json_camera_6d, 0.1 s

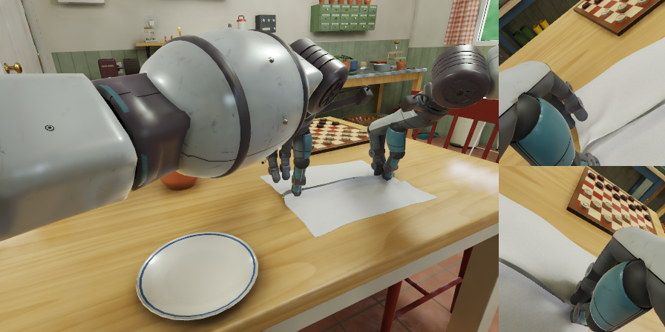R 319 9 680, 3 92 39, -29 -36 88, 0, tips 20 43 154, 29 62 155, 6 61 155. L 85 28 609, 5 92 39, 29 36 -89, 51, tips 21 -22 154, 30 -94 155, 6 -92 154. Camera 302, -4 -92 -38
{"right": {"position": [0.319, 0.009, 0.680], "rotation": [-0.955, 0.143, -0.259, -0.294, -0.363, 0.884], "gripper": 0.000, "thumb": [0.020, 0.043, 0.154], "index": [0.029, 0.062, 0.155], "middle": [0.006, 0.061, 0.155]}, "left": {"position": [0.085, 0.028, 0.609], "rotation": [0.955, -0.156, 0.253, 0.294, 0.357, -0.887], "gripper": 0.051, "thumb": [0.021, -0.022, 0.154], "index": [0.030, -0.094, 0.155], "middle": [0.006, -0.092, 0.154]}}

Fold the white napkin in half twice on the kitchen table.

{"right": {"position": [0.321, 0.014, 0.681], "rotation": [-0.955, 0.144, -0.258, -0.293, -0.361, 0.885], "gripper": 0.000, "thumb": [0.025, 0.073, 0.142], "index": [0.029, 0.043, 0.147], "middle": [0.007, 0.052, 0.150]}, "left": {"position": [0.085, 0.029, 0.609], "rotation": [0.955, -0.155, 0.253, 0.293, 0.356, -0.887], "gripper": 0.054, "thumb": [0.021, -0.021, 0.154], "index": [0.030, -0.095, 0.155], "middle": [0.006, -0.095, 0.154]}}
